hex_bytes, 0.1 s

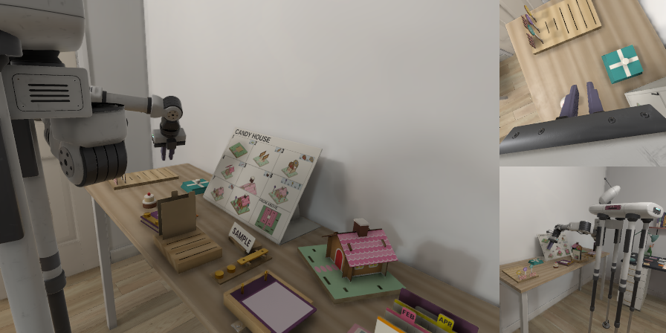R -305 303 1103, -23 87 45, 88 -2 47, 17. Base. Camera 1301, 1 29 96, 100 -4 0

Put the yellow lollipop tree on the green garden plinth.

8E077A8A080C7EE7EBD8F800800800
